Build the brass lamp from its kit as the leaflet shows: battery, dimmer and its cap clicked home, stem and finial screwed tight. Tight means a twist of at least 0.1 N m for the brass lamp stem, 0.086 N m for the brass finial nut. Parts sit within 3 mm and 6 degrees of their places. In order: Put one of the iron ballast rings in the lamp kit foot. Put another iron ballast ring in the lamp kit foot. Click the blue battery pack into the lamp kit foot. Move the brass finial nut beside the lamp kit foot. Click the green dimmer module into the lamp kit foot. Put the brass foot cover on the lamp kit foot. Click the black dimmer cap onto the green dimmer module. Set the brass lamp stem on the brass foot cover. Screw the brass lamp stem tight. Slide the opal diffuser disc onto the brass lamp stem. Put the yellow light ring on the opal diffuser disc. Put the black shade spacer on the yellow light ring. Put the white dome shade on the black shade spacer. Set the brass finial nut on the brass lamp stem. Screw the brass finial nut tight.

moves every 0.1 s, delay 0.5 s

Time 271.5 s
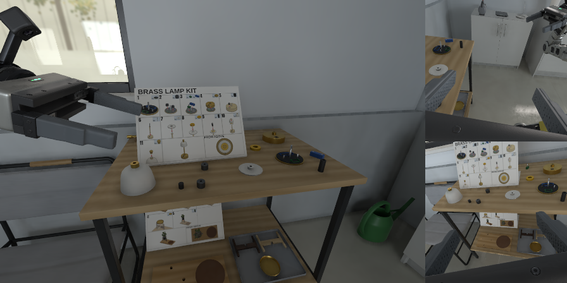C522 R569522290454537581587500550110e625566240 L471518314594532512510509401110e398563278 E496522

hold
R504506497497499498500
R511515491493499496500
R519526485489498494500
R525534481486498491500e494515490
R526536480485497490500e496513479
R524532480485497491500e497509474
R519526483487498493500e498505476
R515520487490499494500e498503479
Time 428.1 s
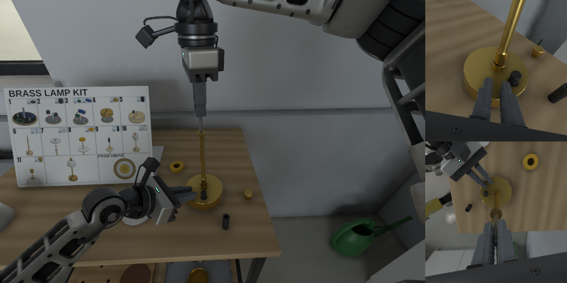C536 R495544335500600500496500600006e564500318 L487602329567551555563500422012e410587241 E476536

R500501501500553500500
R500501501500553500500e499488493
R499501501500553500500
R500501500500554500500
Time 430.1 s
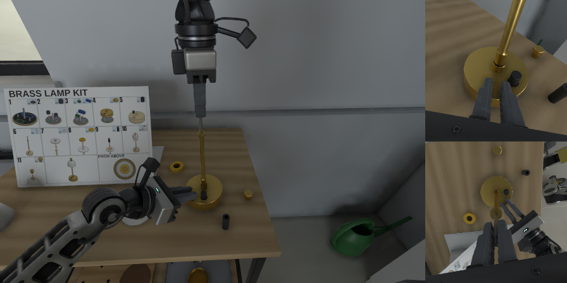C536 R495544335500600500516500401006e561484308 L487602329567551555563500422012e410587241 E476536

R500500501500488500500
R499500501500467500500
R499501501500452500500
R500501501500448500500e503510507
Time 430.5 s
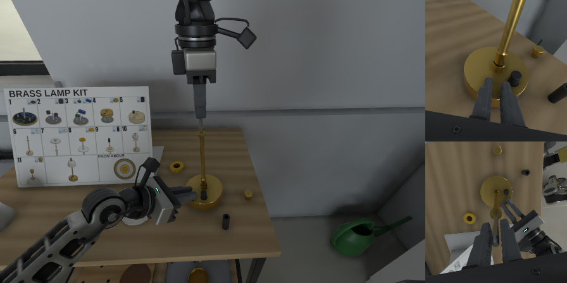C536 R495545335500600500516500401013e561484308 L487602329567551555563500423012e410587241 E476536

R500501500500447500500
R500500500500446500500
R500501501500446500500
R500501501500447500500
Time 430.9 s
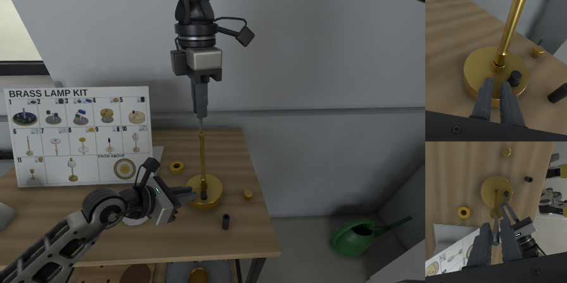C536 R495544335500600500554500416013e562487310 L487602329567551555563500423012e410587241 E476536

R500501501500447500500e500509506
R500500501500446500500
R500500501500446500500
R500501501500447500500
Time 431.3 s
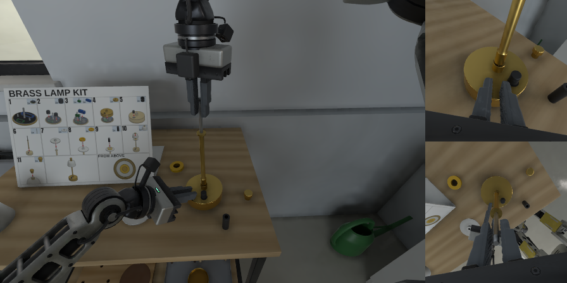C536 R495544335500600500595500469013e563490312 L487602329567551555563500423012e410587241 E476536

R499501501500447500500e500508505
R500501501500446500500
R500500501500446500500
R500501501500447500500
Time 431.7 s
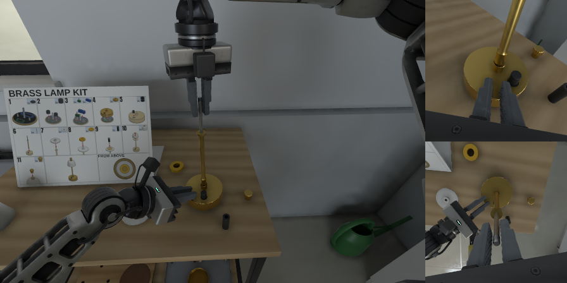C536 R495544335500600500585500553013e564496316 L487601329567551555563500423012e410587241 E476536

R500501501500447500500e499506503
R500501501500446499500
R500500500500446500500
R499501500499447500500
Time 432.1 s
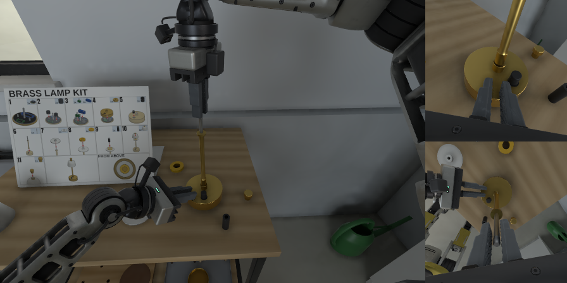C536 R495544335500600500531500595013e564499317 L487602329567551555563500423012e410587241 E476536

R500501501500447500500
R500500501500446500500e499506503
R500500501500446500500
R500500501500447500500
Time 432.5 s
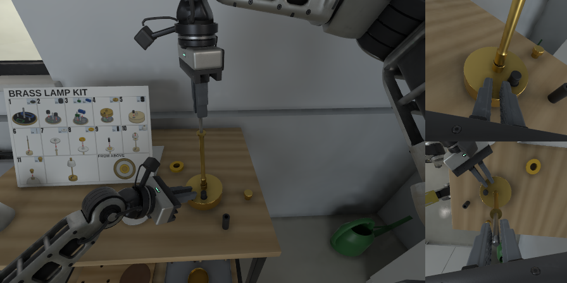C536 R495544335500600500447500585013e564503320 L487601329567551555563500423012e410587241 E476536

R500501501500447500500
R500501501500446500500e499505502
R499501501500446500500
R500501501500447500500
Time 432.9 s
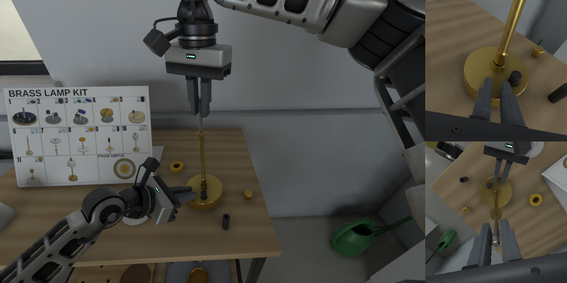C536 R495544335500600500402500522013e563506321 L487602329567551555563500423012e410587241 E476536

R500501501500458499500
R500501501500479499500
R499500500500494500500
hold
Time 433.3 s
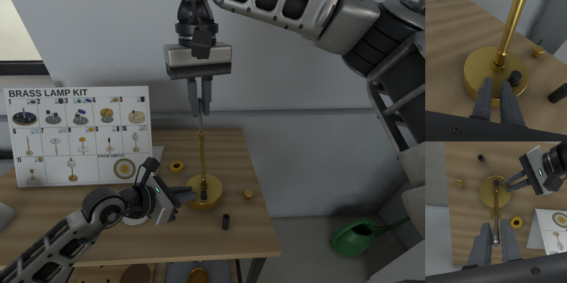C536 R495544335500600500415500447013e563509322 L487602329567551555563500423012e410587241 E476536

hold
R500501501500501500486
hold
hold
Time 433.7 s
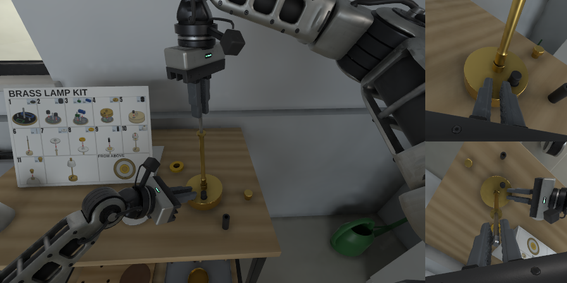C536 R495544335500600500441500419013e562511323 L487602329567551555563500423012e410587241 E476536

hold
R500500500500511500500
R500500501500532500500e500494498
R500500501499548500500
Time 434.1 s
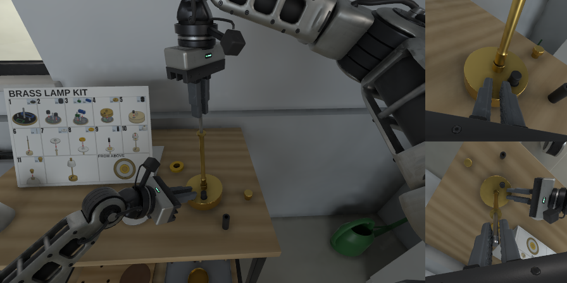C536 R495544335500600500441500419007e562511323 L487602329567551555563500423012e410587241 E476536

R500500500500553500500
R500500500500553500500e501491497
R500500501499554500500
R500500500499554500500
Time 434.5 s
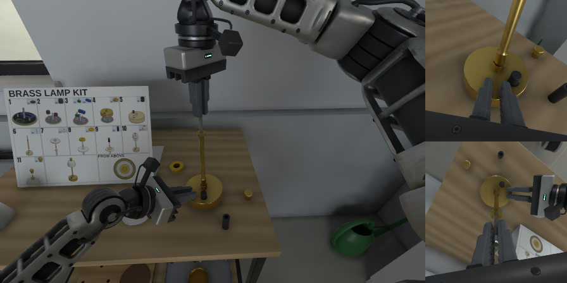C536 R495544335500600500426500433007e563510323 L487602329567551555563500423012e410587241 E476536

R499500500500554500500
R499500500500553500500e501491496
R500500501500553500500
R500501501500553500500
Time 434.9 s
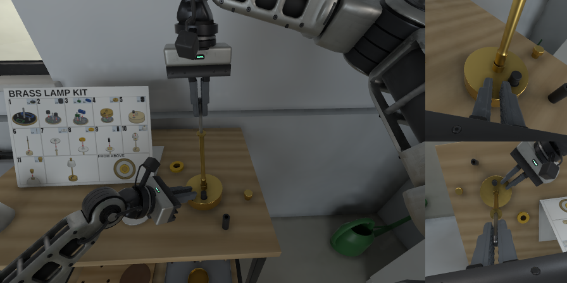C536 R495545335500600500400500495007e563508322 L487602329567551555563500423012e410587241 E476536

R500501501500554500500e501491495
R499500500500554500500
R499501500500554500500
R499501501500553500500
